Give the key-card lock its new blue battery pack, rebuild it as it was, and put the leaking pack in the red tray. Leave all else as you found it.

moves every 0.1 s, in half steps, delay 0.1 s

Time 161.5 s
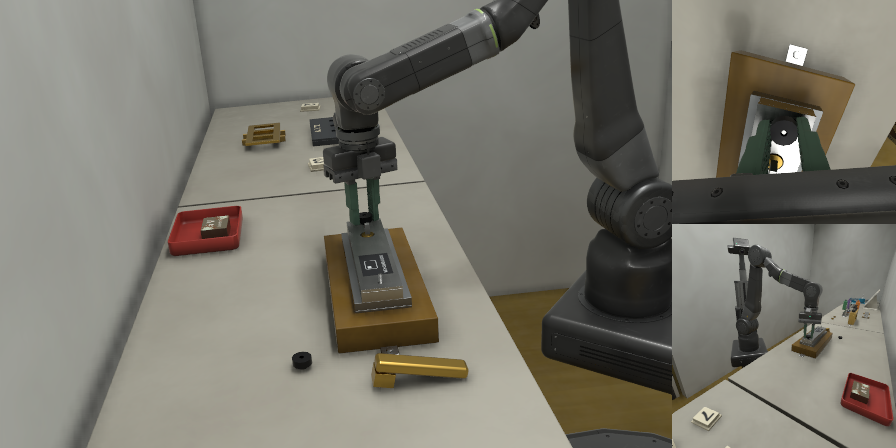C523 R505617523500600500592500539024e589519523

R503500501500562500500
R503500501500582500500
R503500501500594500500
R503500501498600501500
R503500501498602501500
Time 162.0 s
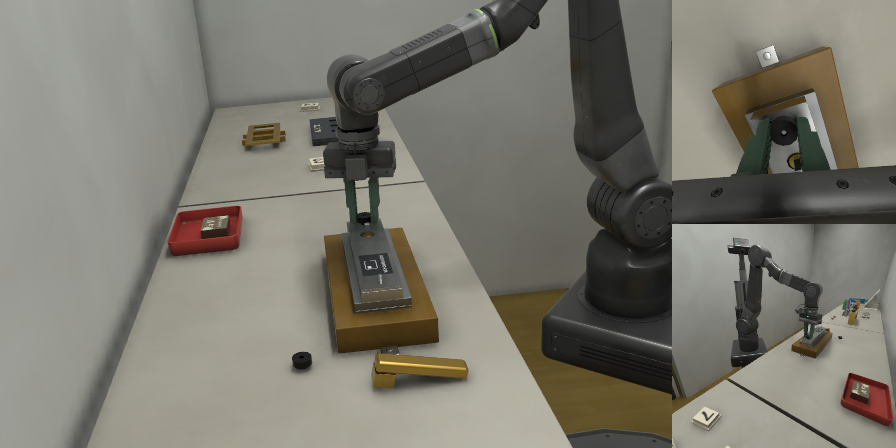C523 R505617523500600500593500463024e589519523

R503500501500602500500
R503500501500602500500
R503500501500602500500
R503500501500602500500
R503500501500602500500
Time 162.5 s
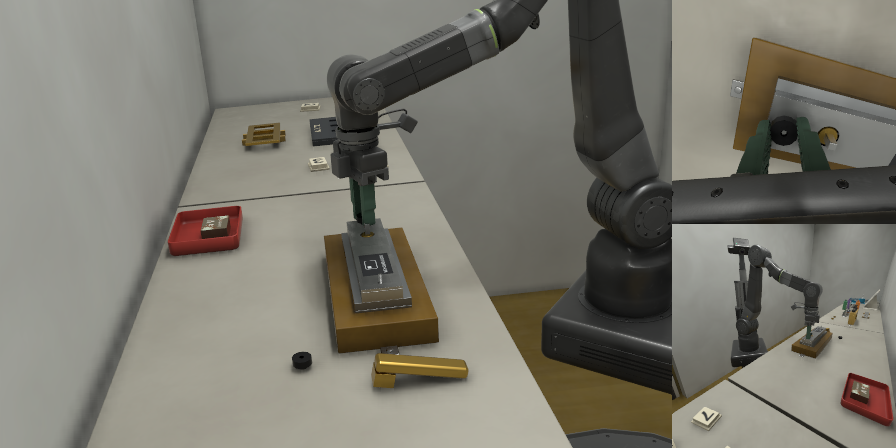C523 R505617523500600500522500402024e588519523

R503500501500602500500
R503500501500602500500
R503500501500602500500
R503500501500600500500
R503500501500600500500
